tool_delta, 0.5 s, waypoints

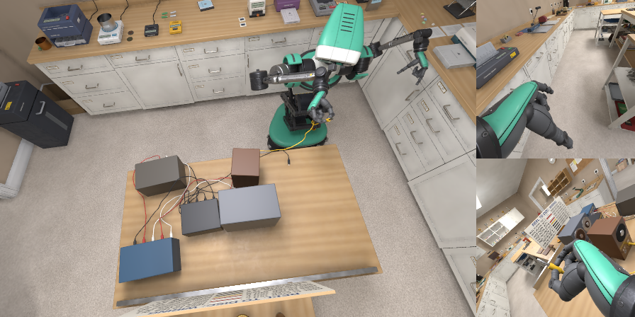R 324 734 497, 46 23 -86, -89 2 -46, 0, tips 17 35 106, 18 56 108, 6 45 63, -10 43 55, -22 42 51. L 941 971 952, -38 87 -31, -64 -1 77, 72, tips 15 12 123, 15 -106 123, 6 -43 75, -10 -40 67, -21 -39 60. Base. Camera 1110, -5 90 43, 100 5 0

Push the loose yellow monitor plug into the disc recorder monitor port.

R504483401519510496499t503522486i505479484m500500500r500500500l500500500 L500500500500500500501t500500500i500500500m500500500r500500500l500500500 B500500500
